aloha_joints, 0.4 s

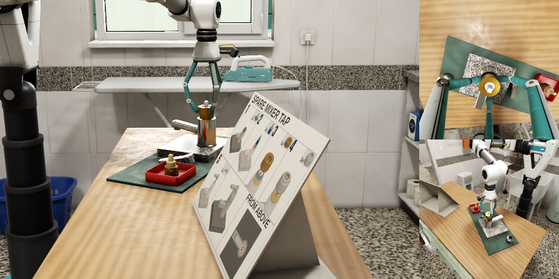R joints 96 21 -107 98 94 -75 -161, 575 -6 145, 0 0 -100, -55 -84 1, 43, tips 0 -27 198, 24 14 199, -25 15 199. Torso joints 490. Camera 656 -1568 484, -5 96 -27, 100 5 0
[1.681, 0.363, -1.870, 1.704, 1.639, -1.305, -2.814, 0.24, 0.000, -0.027, 0.198, 0.024, 0.014, 0.199, -0.025, 0.015, 0.199, 0.490]

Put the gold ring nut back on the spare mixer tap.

[1.669, 0.363, -1.880, 1.708, 1.620, -1.290, -2.464, 0.16, 0.000, -0.007, 0.193, -0.002, 0.000, 0.189, 0.002, -0.001, 0.190, 0.490]
